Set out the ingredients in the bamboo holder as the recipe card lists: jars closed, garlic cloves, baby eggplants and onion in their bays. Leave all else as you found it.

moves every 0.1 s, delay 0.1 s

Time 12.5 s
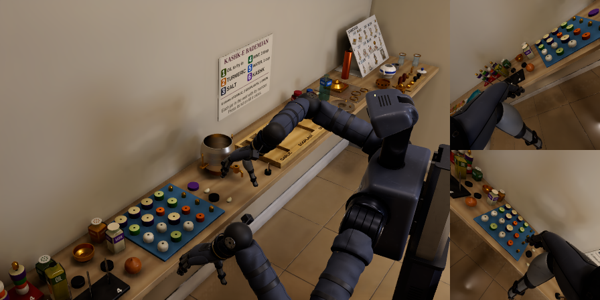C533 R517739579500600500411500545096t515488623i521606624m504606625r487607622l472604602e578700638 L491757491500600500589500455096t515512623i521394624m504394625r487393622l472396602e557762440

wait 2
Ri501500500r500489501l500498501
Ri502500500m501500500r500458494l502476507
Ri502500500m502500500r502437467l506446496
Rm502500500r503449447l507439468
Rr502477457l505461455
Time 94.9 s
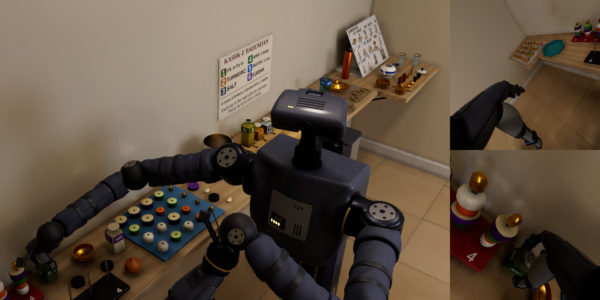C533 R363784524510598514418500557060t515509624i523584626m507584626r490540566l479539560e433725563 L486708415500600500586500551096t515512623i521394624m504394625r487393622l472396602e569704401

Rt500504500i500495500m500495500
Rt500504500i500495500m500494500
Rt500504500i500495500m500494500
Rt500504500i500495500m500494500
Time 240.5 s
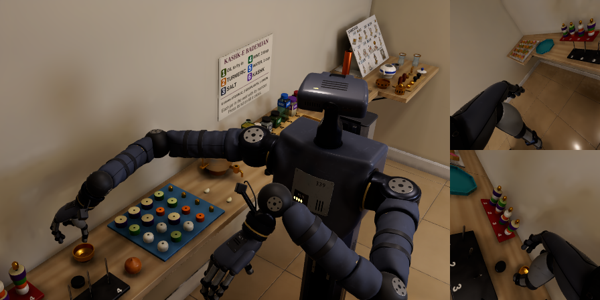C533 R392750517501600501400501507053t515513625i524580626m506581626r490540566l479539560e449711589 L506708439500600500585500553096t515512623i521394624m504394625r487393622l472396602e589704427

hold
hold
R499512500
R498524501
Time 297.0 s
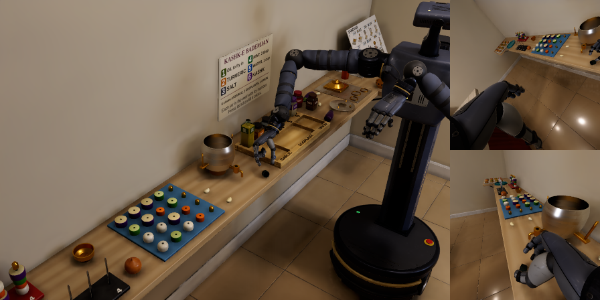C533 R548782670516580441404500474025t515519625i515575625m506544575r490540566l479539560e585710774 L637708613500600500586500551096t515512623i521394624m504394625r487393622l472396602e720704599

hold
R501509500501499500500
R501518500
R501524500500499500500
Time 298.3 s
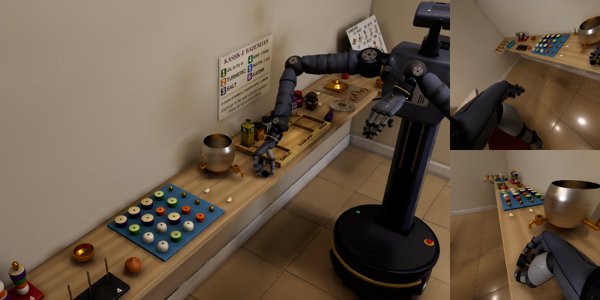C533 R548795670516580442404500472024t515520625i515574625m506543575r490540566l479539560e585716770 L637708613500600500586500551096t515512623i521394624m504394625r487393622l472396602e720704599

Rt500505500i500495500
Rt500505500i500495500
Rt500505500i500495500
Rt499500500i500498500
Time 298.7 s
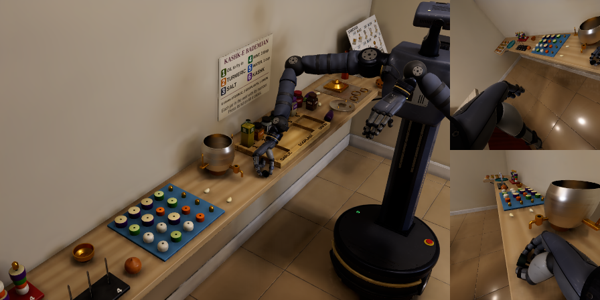C533 R548795670516580442404500472014t515527625i515568625m506543574r490540566l479539560e585716770 L637708613500600500586500551096t515512623i521394624m504394625r487393622l472396602e720704599

Rt500505498i501494498m500500499l500500499
Rt501512497i502489497m500500497r500500497l500500497
Rt502517495i502485496l501500497
Rm500500497r500500497
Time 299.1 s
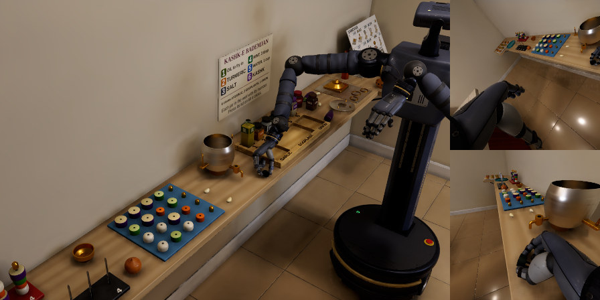C533 R548795670516580442404500472012t515528624i516566625m506544573r490540565l478539559e585716770 L637708613500600500586500551096t515512623i521394624m504394625r487393622l472396602e720704599

Rm500500497r500500497l501501498
Rm500500497l501500498
R500500500i502485495m500500497r500500497l500500498
Rm500500497r500500497l500500498
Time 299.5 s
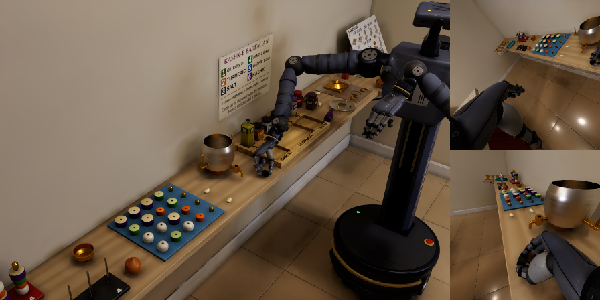C533 R548795670516580442404500472011t515529624i516567625m507544569r490540561l479540555e585716770 L637708613500600500586500551096t515512623i521394624m504394625r487393622l472396602e720704599

R500499500501500500500
R500494499503500500500i502485496m500500497r500501497l500501498
R500489499505500501500
R501485499509500503500
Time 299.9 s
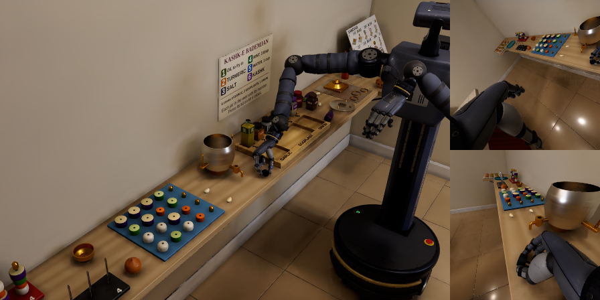C533 R548794670516582445404500472011t515529624i516567625m507544565r490541558l479540553e584715770 L637708613500600500586500551096t515512623i521394624m504394625r487393622l472396602e720704599

R501484499513500504500m500501498r499501499l500501499
R501488498516500504500
R501494498518500504500
R501497497518500505500r500502499l500501499
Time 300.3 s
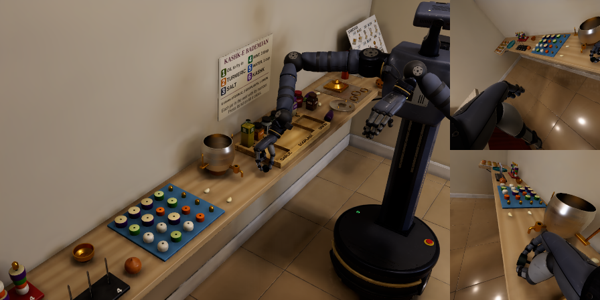C533 R548788670511592462404500472011t515529624i516567625m507545563r490541557l478541552e583710767 L637708613500600500586500551096t515512623i521394624m504394625r487393622l472396602e720704599

R501498497518500505500
R501497497518500505500
R501497498518500505500
R501498498518500505500
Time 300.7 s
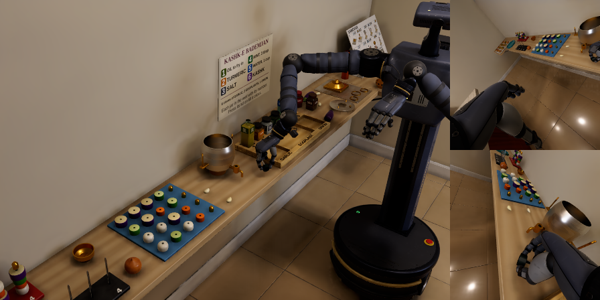C533 R548788670503599489404500472012t515529624i516567625m507545563r490543556l478542551e581709758 L637708613500600500586500551096t515512623i521394624m504394625r487393622l472396602e720704599

R500499497518500505500
R500499497518500505500
R501499497518500505500
R501500498518500505500
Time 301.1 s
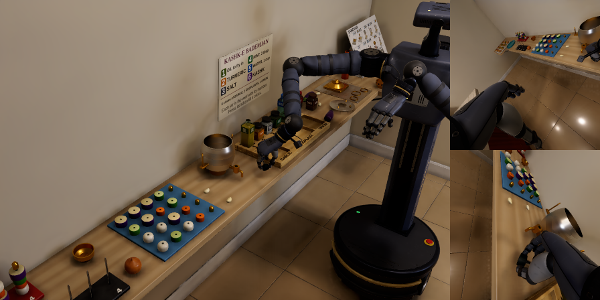C533 R548787670495599516404500472012t515529624i516567625m507545563r490543556l478542551e579708746 L637708613500600500586500551096t515512623i521394624m504394625r487393622l472396602e720704599

R501501498518500505500
R501503497518500505500
R501504497518500505500
R501504498518500505500
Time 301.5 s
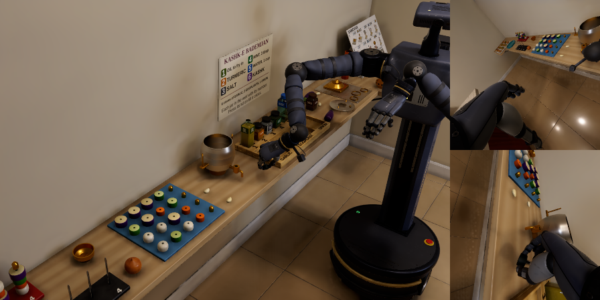C533 R548788670488590543404500472012t515529624i516567625m507545563r490543556l478542551e580709732 L637708613500600500586500551096t515512623i521394624m504394625r487393622l472396602e720704599

R501503498518500505500
R501504498518500505500
R501505498518500505500
R501505498518500505500
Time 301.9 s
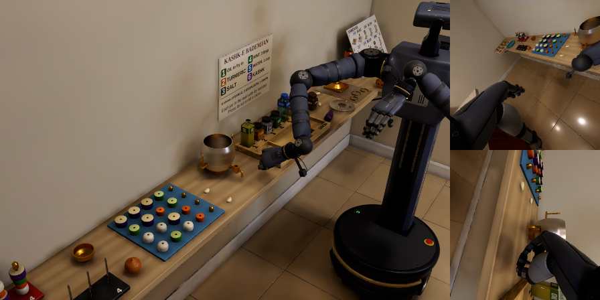C533 R548789670482573565404500473012t515529624i516567625m507545563r490543556l478542551e584711717 L637708613500600500586500551096t515512623i521394624m504394625r487393622l472396602e720704599

R501504498518500505500
R501504499518500505500
R501505499517499505500
R500508499515499504500
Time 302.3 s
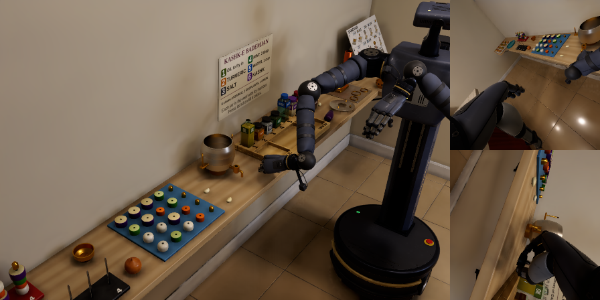C533 R548790670477551583404500473012t515529624i516567625m507545563r490543556l478542551e591717704 L637708613500600500586500551096t515512623i521394624m504394625r487393622l472396602e720704599

R500510500511500503500
R500511500506500502500
R500510500
R500506500501500501500
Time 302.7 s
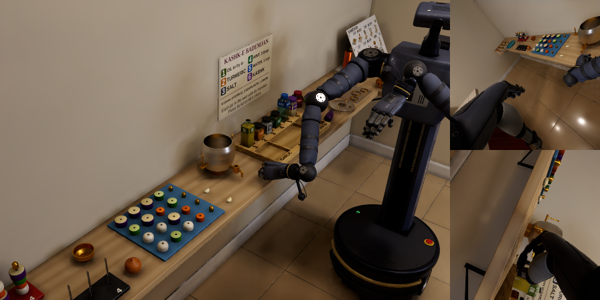C533 R548794670475538589404500473012t515529624i516567625m507545563r490543556l478542551e599725696 L637708613500600500586500551096t515512623i521394624m504394625r487393622l472396602e720704599

hold
hold
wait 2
R500500500
R501502500
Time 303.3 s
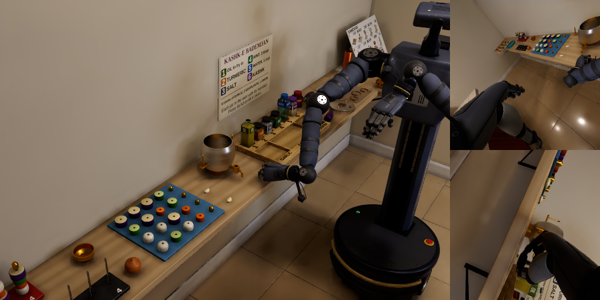C533 R548795670475537589404500473012t515529624i516567625m507545563r490543556l478542551e600727695 L637708613500600500586500551096t515512623i521394624m504394625r487393622l472396602e720704599

R501505500
R500506500
R500506500
R500505500
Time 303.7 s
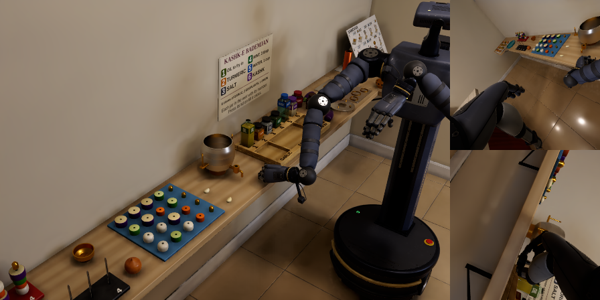C533 R548797670475537589404500473012t515529624i516567625m507545563r490543556l478542551e601728695 L637708613500600500586500551096t515512623i521394624m504394625r487393622l472396602e720704599

hold
R500501501
hold
Rt503514496
Rt502509498i501490498
Rt500502500i500498500
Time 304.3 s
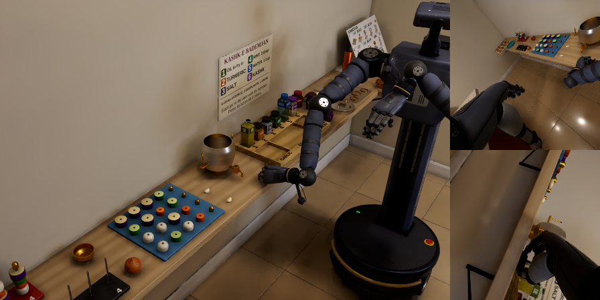C533 R548797670475537589404500473011t515529624i515567625m507545563r490543556l478542551e602729694 L637708613500600500586500551096t515512623i521394624m504394625r487393622l472396602e720704599

Rt500499500i500501500
Rt500498500i500502500
Rt500497500i500503500
Rt500494500i500505500m500500501r500499501l500499501
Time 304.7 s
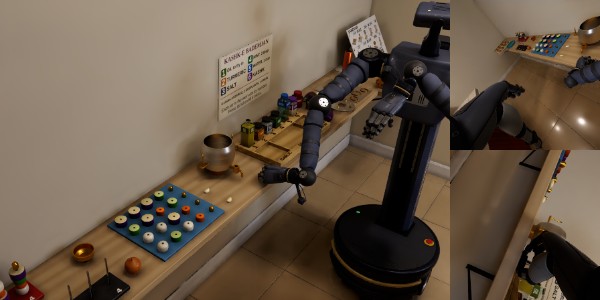C533 R548798670475537589404500473015t515527624i515569626m507545563r490543556l478542551e602729694 L637708613500600500586500551096t515512623i521394624m504394625r487393622l472396602e720704599

Rt500492500i500506500m500499505r500498503l501498503
Rm500500506r500497504l501498506
Rm500500506r500499506l500499503
Rm500500506r500499504
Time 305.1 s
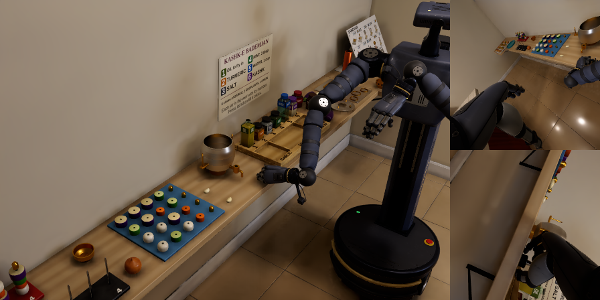C533 R548798670475537589404500473024t515520624i515575626m507544567r490541559l478540554e602729695 L637708613500600500586500551096t515512623i521394624m504394625r487393622l472396602e720704599

Rl500500502
Rm500499503r500500502
R500498500r500500502
R500492500r500500502l500500502
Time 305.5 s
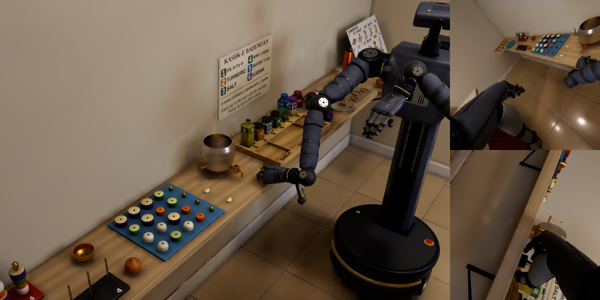C533 R548798670475537589404500473026t515519624i515575626m507544573r490540563l478540557e602729695 L637708613500600500586500551096t515512623i521394624m504394625r487393622l472396602e720704599

R500484500t500499500r500500502
R500475500
R500469500l501499501
R500469500
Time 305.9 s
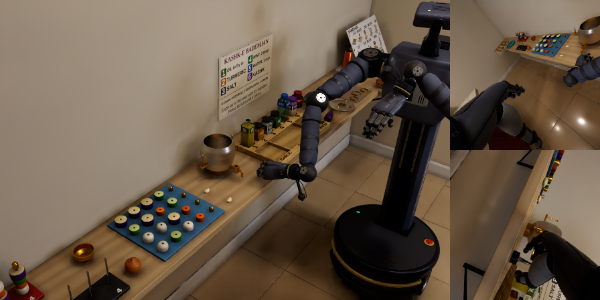C533 R548791670474537589404500473026t515518624i515575626m507543574r490540565l478540559e598723696 L637708613500600500586500551096t515512623i521394624m504394625r487393622l472396602e720704599

R501475500
R501487500
hold
R500500500
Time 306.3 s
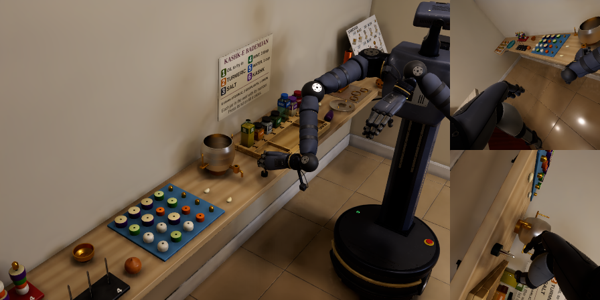C533 R548781670474537589404500473026t514518624i515575626m507543574r490540566l479539559e594716699 L637708613500600500586500551096t515512623i521394624m504394625r487393622l472396602e720704599

hold
Ri500501500
Rt500495501i501506501m499500507
Rt500486502i504517502m498506526
Rt501476500i505521500m498530545
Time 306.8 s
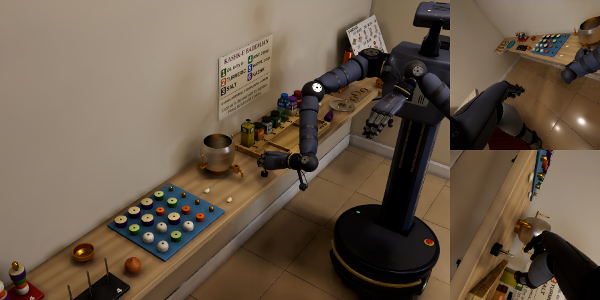C533 R548781670475537589404500473031t514515625i515580626m506543578r490540566l479539559e594716699 L637708613500600500586500551096t515512623i521394624m504394625r487393622l472396602e720704599

Rt501476498i506522497m498552541
Ri506514497m500550523
Ri504508498m503533505
Rm502517500
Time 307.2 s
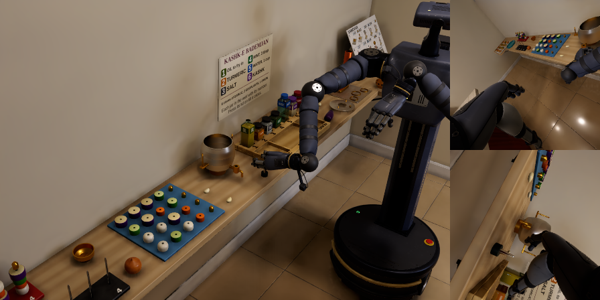C533 R548781670475537589404500473095t515489624i523605624m504594625r490540566l479539559e594716699 L637708613500600500586500551096t515512623i521394624m504394625r487393622l472396602e720704599

hold
Rt500499500
hold
hold
R500498500495501499500t500507501i500493500m500491500
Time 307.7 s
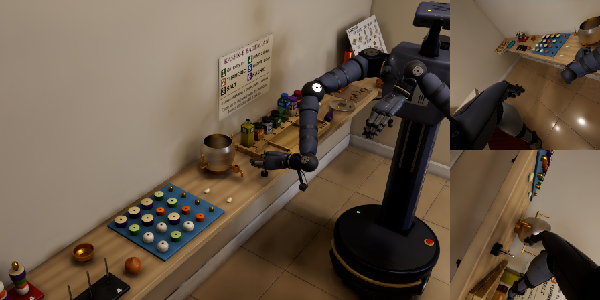C533 R548781670475537589404500473096t515487623i524604625m506606625r490540566l479539559e594716699 L637708613500600500586500551096t515512623i521394624m504394625r487393622l472396602e720704599

R499497501490502499500t500514501i500489500m500487500
R499495502487504499500t500515501i500489500m500487500
R499494502484505499500i500489500m500487501
R499494501483505499500i500488500m500487500
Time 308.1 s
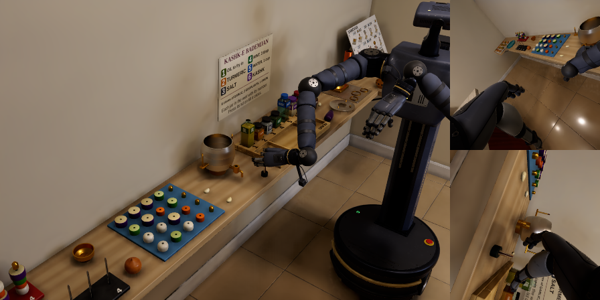C533 R548780670479551583403497477077t515500624i524592625m506592625r490540566l479539559e591713703 L637708613500600500586500551096t515512623i521394624m504394625r487393622l472396602e720704599

R499494502483505498500i500488500m500488500
R499494502483505498500t500501498i500489500m501488500e489493523
R499495502483505499500t500509499i500495500m501495500e490495523
R499496503483505499500t500512500i500495500m500495500e491495523
